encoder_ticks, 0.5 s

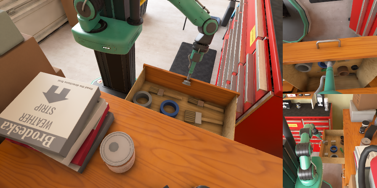R joints -95 37 39 48 151 -63 -66, 131 531 761, 43 -3 -90, 7 100 0, 40. Torso joints 587. Camera 685 477 1358, -56 -19 -81, -34 94 1
968,2469,2494,2595,3770,1334,1296,40,587

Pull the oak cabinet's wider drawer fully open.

903,2502,2470,2572,3786,1296,1342,40,586
